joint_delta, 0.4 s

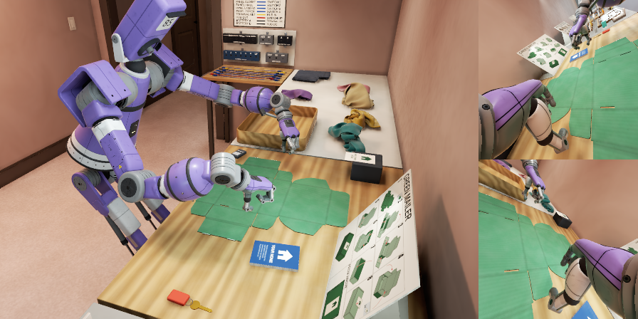R joints 64 22 -9 82 56 -80 -39, 611 -180 80, 9 12 -99, 65 74 15, 29, tips 16 15 114, 16 76 107, 6 43 74, -10 40 66. L joints 79 42 -45 75 88 -60 -41, 620 191 88, 10 -14 -98, -57 80 -17, 29, tips 16 -15 115, 16 -76 107, 6 -43 74, -10 -40 66. Torso joints 413. Base. Camera 843 -1032 701, -29 84 -46, 94 33 -1

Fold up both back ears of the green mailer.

R544484488348545535348501t501500493i500502501m500501501r499500501 L485457499421500525436501t500499493i500498500m500499501r500499501
